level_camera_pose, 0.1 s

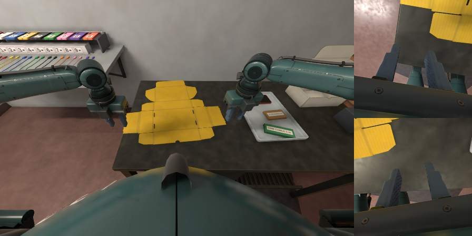R 226 395 341, 1 100 -1, 99 -1 16, 37. L -225 396 310, 0 100 -1, 100 0 -1, 39. Base. Head 0 50. Camera 543, 0 76 65, 100 0 0
R556599335501600499599499516037 L444599328500600499600500499039 B500500500 E500500

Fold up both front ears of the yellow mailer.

R553613340501600500599499513002 L447613330500600500600500505004
